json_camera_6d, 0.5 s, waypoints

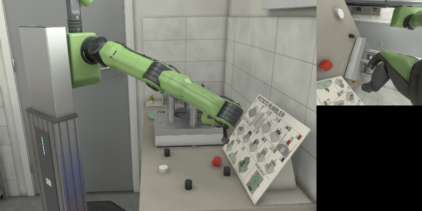R 235 72 1133, 50 25 83, -81 -20 55, 56, tips 15 12 124, 24 82 125, 6 82 125, -10 40 66. Base. Camera 1360, -2 -95 -30
{"arm": {"position": [0.235, 0.072, 1.133], "rotation": [-0.305, 0.946, -0.108, -0.813, -0.200, 0.547], "gripper": 0.056, "thumb": [0.015, 0.012, 0.124], "index": [0.024, 0.082, 0.125], "middle": [0.006, 0.082, 0.125], "ring": [-0.010, 0.040, 0.066]}, "base": [0.000, 0.000, 0.000]}

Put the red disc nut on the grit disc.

{"arm": {"position": [0.232, 0.072, 1.130], "rotation": [-0.303, 0.947, -0.104, -0.812, -0.199, 0.549], "gripper": 0.056, "thumb": [0.015, 0.012, 0.124], "index": [0.024, 0.082, 0.125], "middle": [0.007, 0.082, 0.125], "ring": [-0.010, 0.040, 0.066]}, "base": [-0.001, 0.000, -0.002]}
